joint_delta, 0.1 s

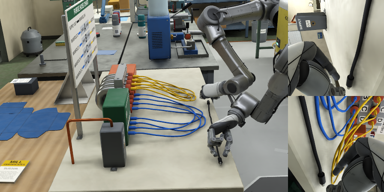R joints 98 -1 -121 109 79 -108 121, 459 -31 36, -5 -82 -57, 99 -9 5, 11, tips 15 31 134, 16 70 135, 7 47 80, -11 43 71. L joints 64 76 -123 126 -4 -93 84, 491 495 36, 7 82 -57, -100 6 -4, 7, tips 16 -34 134, 17 -67 135, 7 -47 80, -11 -43 71. Torso joints 765. Base. Camera 703 1627 724, 4 -93 -37, -100 -2 -5

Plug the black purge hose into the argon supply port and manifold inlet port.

R461501500480471480494501t499500500i500501500m500500500r500500499 L485481499478494503514500t500500500i500500500m500501500r500500500 T501 B500500500
